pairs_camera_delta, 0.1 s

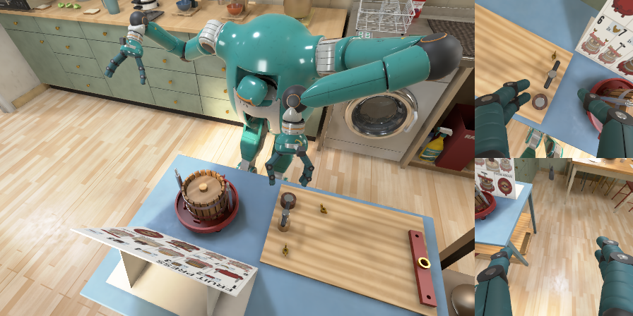R -456 -332 1038, -23 97 0, -97 -23 6, 126, tips 0 -75 146, 12 74 147, -12 74 147. L 148 65 744, -1 93 37, -100 2 -8, 74, tips 0 46 145, 12 -45 147, -12 -45 146. Base. Camera 1581, -5 -68 -73

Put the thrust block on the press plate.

R: position x=+0 y=+0 z=+0 | L: position x=+20 y=+2 z=+45 rotation rx=+4.2 ry=+0.0 rz=-5.1 grip=+1 thumb thumb_x=+0 thumb_y=+0 thumb_z=+0 index index_x=+0 index_y=+0 index_z=+0 middle middle_x=+0 middle_y=+0 middle_z=+0 | base forward=+0 left=+0 turn_left=+0.0
